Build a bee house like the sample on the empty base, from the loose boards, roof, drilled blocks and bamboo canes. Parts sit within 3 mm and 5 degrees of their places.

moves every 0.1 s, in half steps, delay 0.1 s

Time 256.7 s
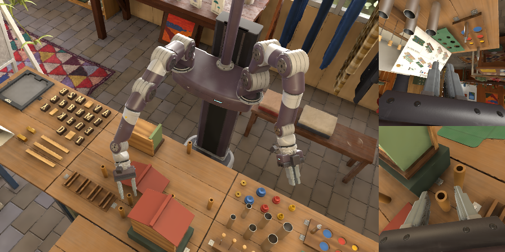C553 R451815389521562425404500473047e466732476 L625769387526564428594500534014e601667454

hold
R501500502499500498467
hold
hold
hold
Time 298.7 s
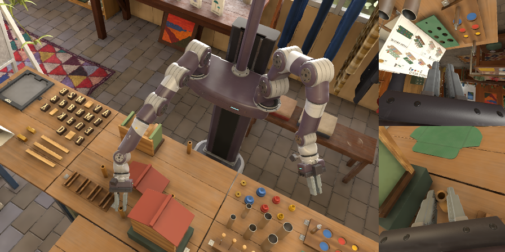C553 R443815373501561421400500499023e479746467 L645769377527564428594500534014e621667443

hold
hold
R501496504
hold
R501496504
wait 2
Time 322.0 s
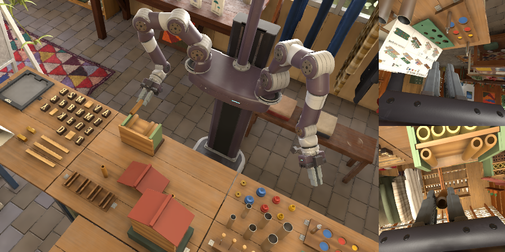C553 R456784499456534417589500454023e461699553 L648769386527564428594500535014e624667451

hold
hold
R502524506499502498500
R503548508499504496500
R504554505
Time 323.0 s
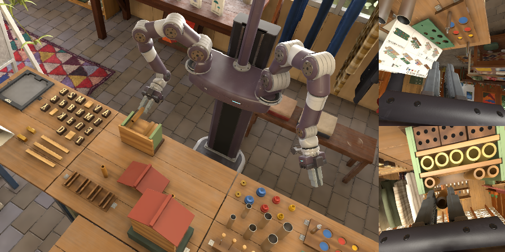C553 R456799499456534417588500453023e458715553 L648769386527564428594500535014e624667451

hold
hold
R502518496
R504538492
R504542492
R502530496503500500500
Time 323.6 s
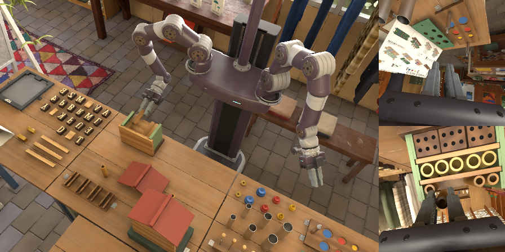C553 R457804498456534416589500454023e458722551 L648769386527564428594500535014e624667451

R503516500
R503504500502500499510
hold
hold
hold
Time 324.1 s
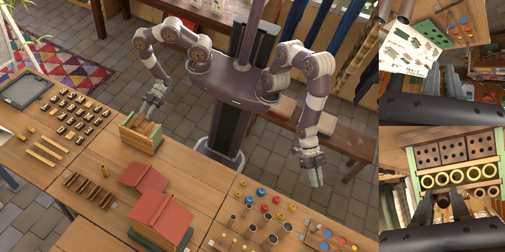C553 R457807497457535417589500454033e458724551 L648769386527564428594500535014e624667451

hold
hold
R502498503
R508500514
R514502527
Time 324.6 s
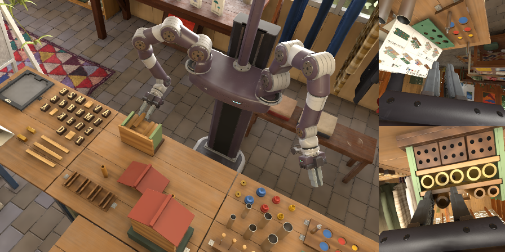C553 R457807498457535417589500454033e458724552 L648769386527564428594500535014e624667451

R517502535
R518500532
R512500518
hold
hold
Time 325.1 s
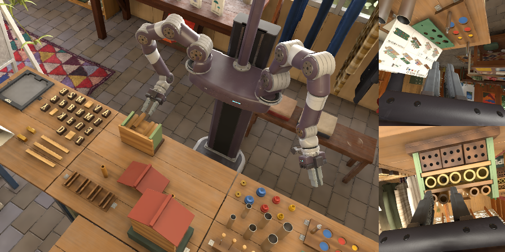C553 R461808504457535417589500454033e461725562 L648769386527564428594500535014e624667451

R500500500500500500477
hold
hold
hold
R500498497
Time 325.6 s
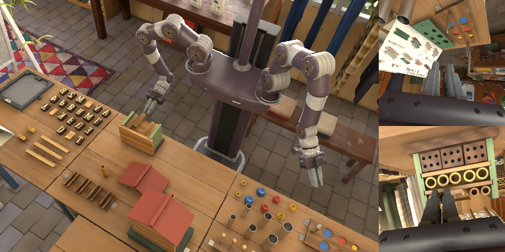C553 R460808504457535417589500454010e461725562 L648769386527564428594500535014e624667451

R496498488
R488498479
R484498474
R483498475
R485500478
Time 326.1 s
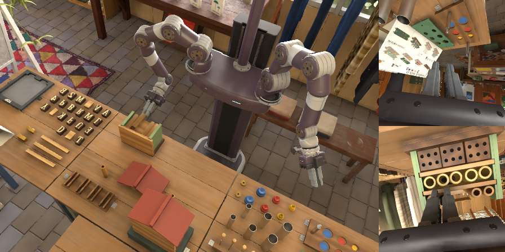C553 R458808500457535417589500454010e458724554 L648769386527564428594500535014e624667451

R488498482
R494498489
R499498496
hold
hold
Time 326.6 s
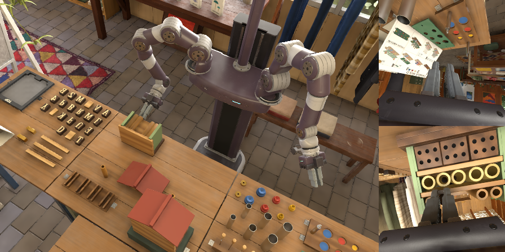C553 R456808496457535417589500454010e457724549 L648769386527564428594500535014e624667451

hold
R509488521
R518478539501500502537
R520470541502500503500
R514464527504498505500
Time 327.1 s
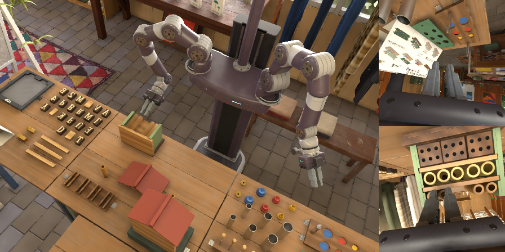C553 R458804502456535417588501453046e460720558 L648769386527564428594500535014e624667451

R507458512509494508500
R500454503512490516500
R491446489521478529500
R481440477528466544500
R473448460532454556500
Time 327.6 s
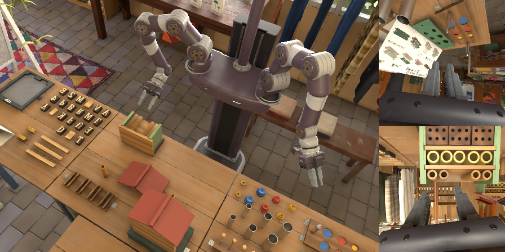C553 R457791502461540417591527470047e462703555 L648769386527564428594500535014e624667451

R465458446534446565500
R461472439532444569500
R460482437530444570500
R460490437530444573500
R457496437530446573500
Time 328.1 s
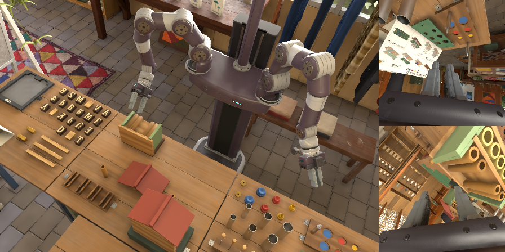C553 R447785486477546414558577527047e464690536 L648769386527564428594500535014e624667451

R456502435527446573500
R458508434526446574500
R458512434526448574500
R456516432526448574500
R456522428524448575500
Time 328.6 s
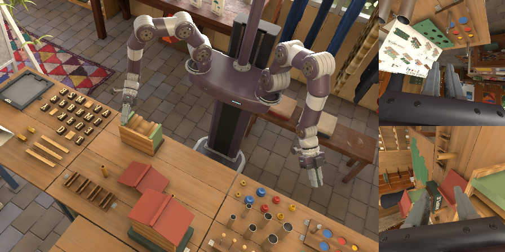C553 R435787468485555418479579557047e465690521 L648769386527564428594500535014e624667451

R453528425523448577500
R452534423523448577500
R453538422522452572500
R460540427518458565500
R468538441514468553500
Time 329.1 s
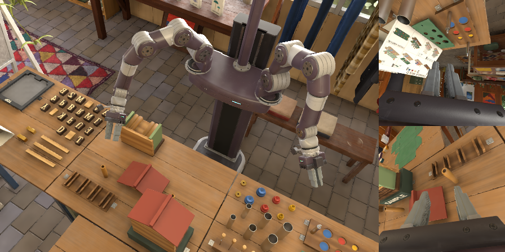C553 R423796447484561423415532543047e464702507 L648769386527564428594500535014e624667451

R478530459510478535500
R486524473505486522500
R488522479504490518500
R490526477504490518500
R490530475502490519500
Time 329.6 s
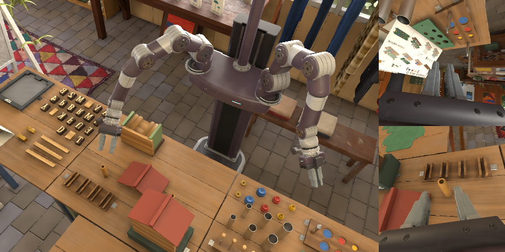C553 R418803438482562424405508529047e464712502 L648769386527564428594500535014e624667451

R490532475502490519500
R493520485502494512500
R499508498
hold
hold
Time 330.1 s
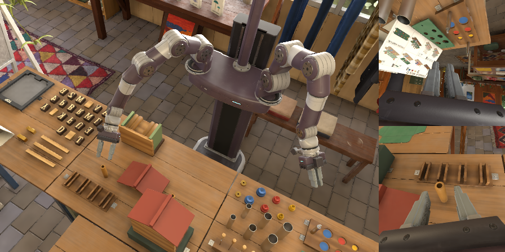C553 R417807434480561423403499524047e465718500 L648769386527564428594500535014e624667451

hold
hold
R499512483502500499500
R500526464
R498534456
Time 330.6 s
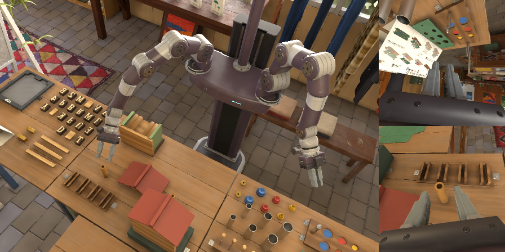C553 R416810430481562424403500524047e465721498 L648769386527564428594500535014e624667451

R495532461500500500500
R496520475
R497506490
hold
R501498502
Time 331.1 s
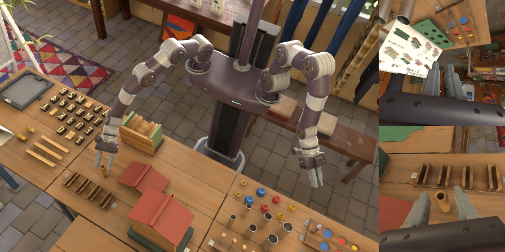C553 R415815424481562424403500524047e465728495 L648769386527564428594500535014e624667451

R501498502500500500467
R501500502
R501500502
hold
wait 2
R501476502
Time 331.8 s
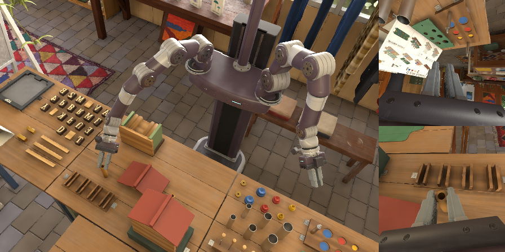C553 R415815424481562424403500524023e465728495 L648769386527564428594500535014e624667451

R501454502499502498500
R501450502498504494500
R505458503497508490500
R505460506496512485500
R506458508494516479500
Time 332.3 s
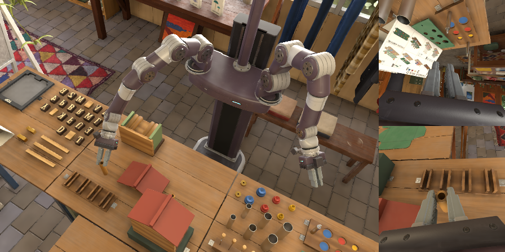C553 R416806424480562424404505529023e465718495 L648769386527564428594500535014e624667451

R514448517491526466500
R522440528487538452500
R534438539484548438500
R540446547484554431500
R543458550484558428500
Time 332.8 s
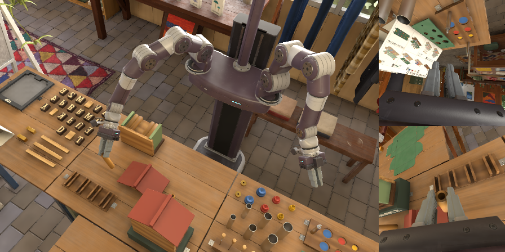C553 R421792431480561423429545554023e468699499 L648769386527564428594500535014e624667451

R541466549484558428500
R541474552484560428500
R541480552484562428500e510450515 Le498500501
R541484552484562431500
R542486553484564431500
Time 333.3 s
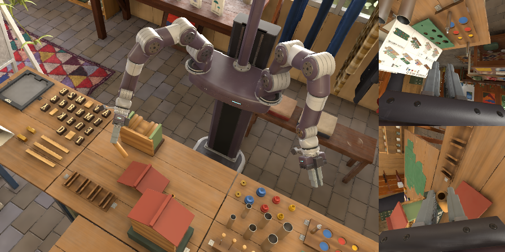C553 R432785444477563426505577564023e472685504 L648769386527564428594500535014e624667451

R544492555484566431500
R545494556485566433500
R544496559483568434500
R544498559483568437500
R547504562486568437500
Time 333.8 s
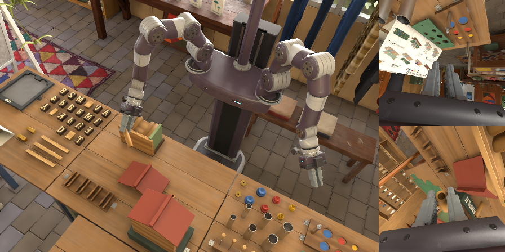C553 R443783459472567431577559526023e476677508 L648769386527564428594500535014e624667451

R547506562488566440500
R544510559490560449500
R541512552492550458500
R531510539495536471500
R518508526498524481500
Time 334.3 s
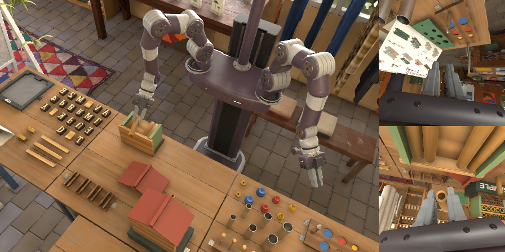C553 R455785473470574440595518474023e478674511 L648769386527564428594500535014e624667451

R516510523499518483500
R520514525499518483500
R520518525499520483500
R519520523502520483500
R512514516501512489500
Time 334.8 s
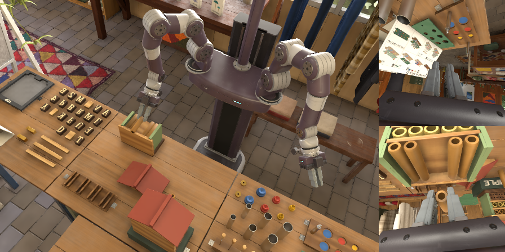C553 R460789479471578444590503457023e477675512 L648769386527564428594500535014e624667451

hold
hold
hold
B496500500
B484501499
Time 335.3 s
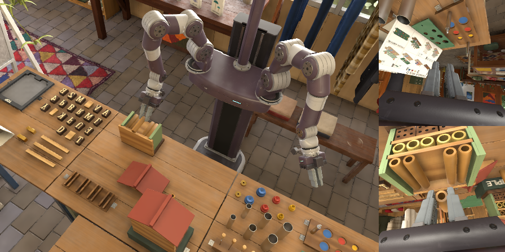C553 R461790480472579446589500454023e477676512 L648769386527564429594499535014e624667452

B470502499
B463502499
B469501499
B482500499
hold
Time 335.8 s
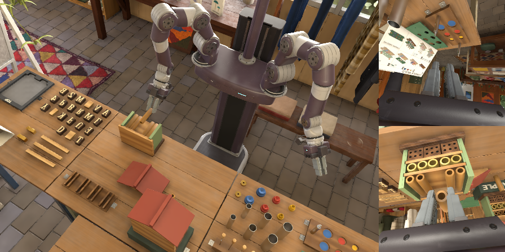C553 R470789496471578445589500453023e484676525 L657768401526564428594501535014e631667464

hold
hold
hold
hold
hold
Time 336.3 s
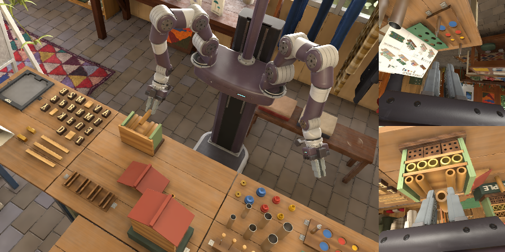C553 R468790493471579446589500454023e484676525 L655769398527564428594500535014e631667464

hold
hold
hold
hold
R502518506
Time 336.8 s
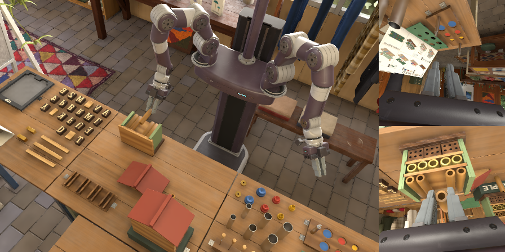C553 R468790493471579446589500454023e484676524 L655769398527564428594500535014e631667463

R501536507
R498536504
R497526497
R500512497498500501500
hold
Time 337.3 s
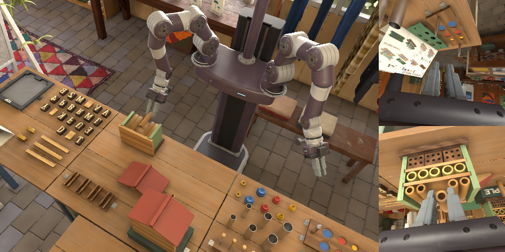C553 R468798493471579445589500454023e480684523 L655769398527564428594500535014e631667464

R500498503
hold
R500502503
R501520502502500499500
R500538500
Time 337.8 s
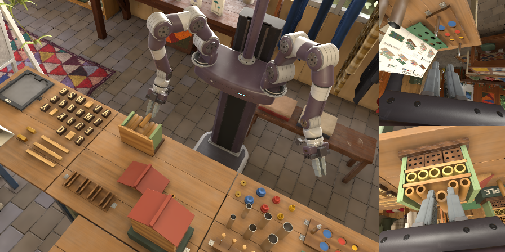C553 R468799493471579445589500454023e479685522 L655769398527564428594500535014e631667463

R500540500502500499500
R501532502502500499500
R501516502
R500504503500500500510
hold
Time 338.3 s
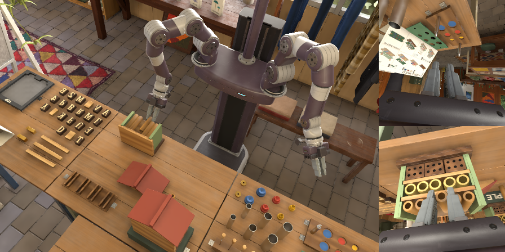C553 R468806493472579446589500454033e477692521 L655769398527564428594500535014e631667463

hold
hold
hold
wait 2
R508498514
R514498527
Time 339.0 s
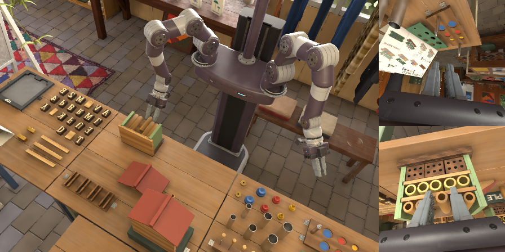C553 R468806493472580446589500454033e477692521 L655769398527564428594500535014e631667464

R516498533
R515498532
R511498520
R505500509
hold
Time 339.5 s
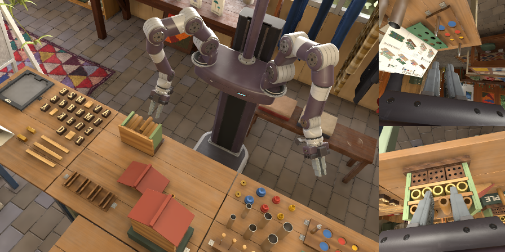C553 R471806500472579446589500454033e475693526 L655769398527564428594500535014e631667463

R500500500500500500477
hold
hold
hold
R500498500
R495498491
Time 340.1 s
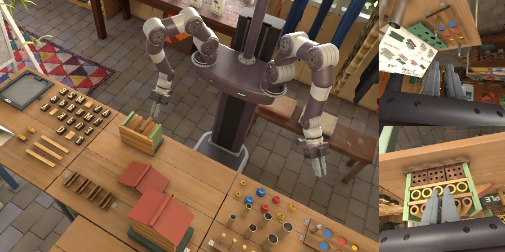C553 R471807500472580446589500454010e475693526 L655769398527564428594500535014e631667463

R491498482
R490498478
R488498476
R490498478
R493498482
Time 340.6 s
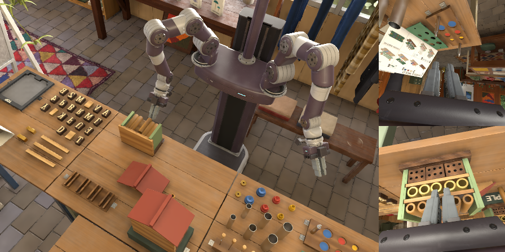C553 R468806494472580446589500454010e477692521 L655769398527564428594500535014e631667463

R497500490
hold
hold
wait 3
R501498504
hold
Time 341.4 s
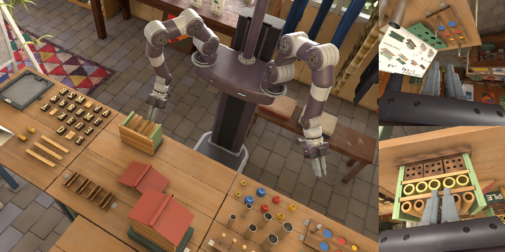C553 R468807492472580446589500454010e477692520 L655769398527564428594500535014e631667464

hold
hold
R512486521500500500537
R523474541
R521466539501496504500
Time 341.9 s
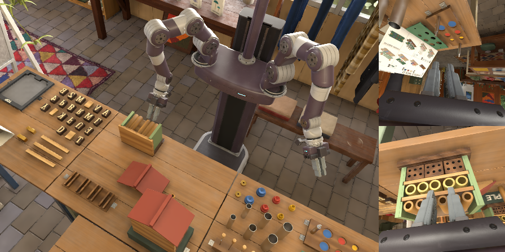C553 R470804496472580446589500454047e477690523 L655769398527564428594500535014e631667463

R516462526502492506500
R513458513502488509500
R514452502503480513500
R519438479503464523500
R525428457505446532500
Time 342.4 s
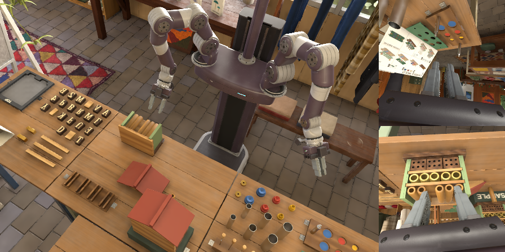C553 R474792498472578444594511469047e483679528 L655769398527564428594500535014e631667463

R529436433504430540500
R531454417503418546500
R527470406503414549500
R526482405502414550500
R525492406501416553500
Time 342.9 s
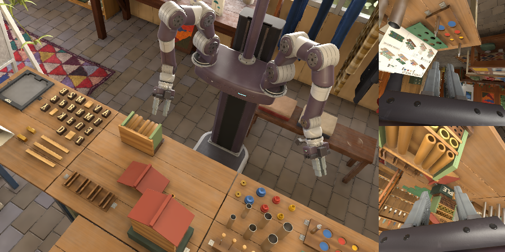C553 R481781477486572432579549536047e494671520 L655769398527564428594500535014e631667464

R521498408500416554500
R521502408497416557500
R521506411495418558500
R521512411493420559500
R520516413492422560500
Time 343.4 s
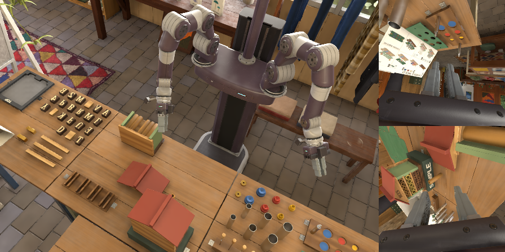C553 R487783453503569427503573569047e497677509 L655769398527564428594500535014e631667464

R518520411489422563500
R518522411486424562500
R520526410486426562500
R521532408483426565500
R519538408482430563500
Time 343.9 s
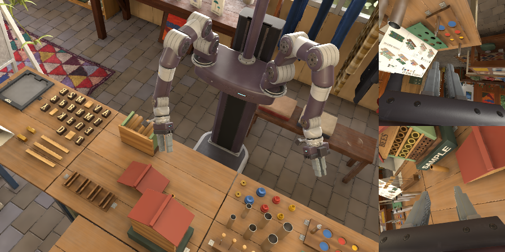C553 R491790428516567427425556535047e499690497 L655769398527564428594500535014e631667464

R519542408480434562500
R516540421481446553500
R514536438483458542500
R510526458487472528500
R506518472489484519500
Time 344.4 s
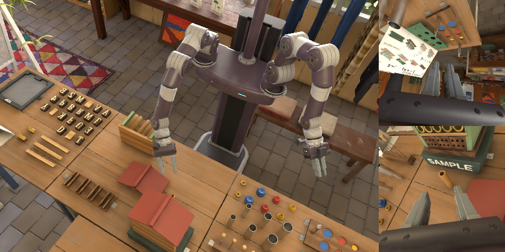C553 R495800409521565427403520489047e502706487 L655769398527564428594500535014e631667464

R506522472491484517500
R509528467491482520500
R510532464489482519500
R509530470490486516500
R505518483493492511500
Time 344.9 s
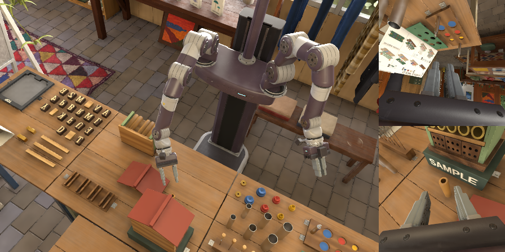C553 R497807400522562425404503474047e503718484 L655769398527564428594500535014e631667464

hold
hold
hold
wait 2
R498498501
R498498501
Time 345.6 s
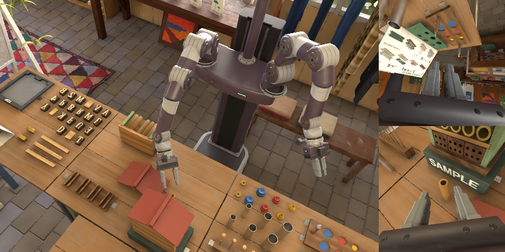C553 R497808399522562424404500472047e504719484 L656769398527564428594500535014e631667464

R498498501
hold
hold
R502510483
R504522463498498501500
R508530455
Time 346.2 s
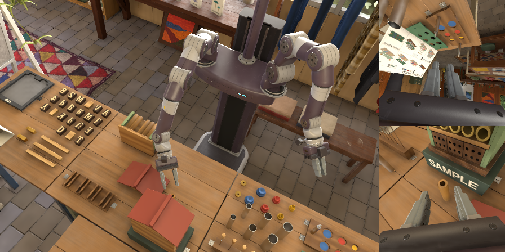C553 R497809396522562424404500472047e504724482 L656769398527564428594500535014e631667464

R510530458
R508520475
R504506492
R500498500
hold
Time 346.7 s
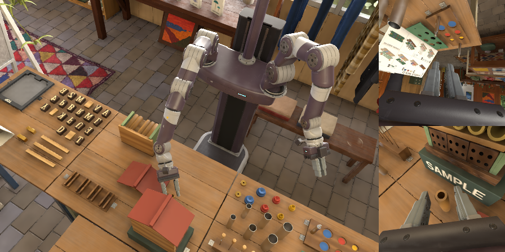C553 R499815389522562424404500472047e506732480 L656769398527564428594500535014e631667464

hold
R501498502500500500467
R501498502
hold
hold
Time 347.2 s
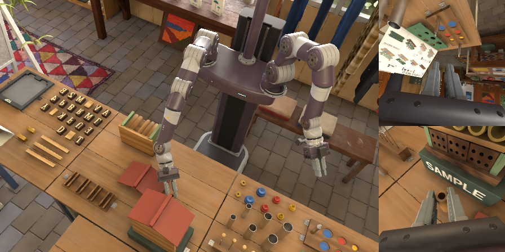C553 R499815389522562424404499472023e506732480 L656769398527564428594500535014e631667464

hold
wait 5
R499472506502502499500
R499450508502504496500
R499446511502504493500
R497458515505506491500
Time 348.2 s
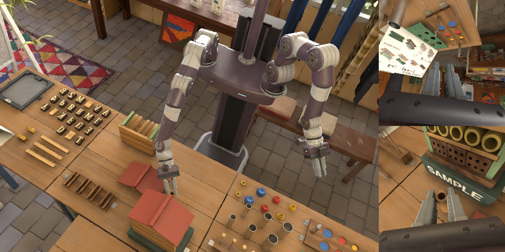C553 R499808390522562424403502474023e505724480 L656769398527564428594500535014e631667464

R495460522507510487500
R494460531509516480500
R487454551515528468500
R480448575522540457500
R475450597525552444500
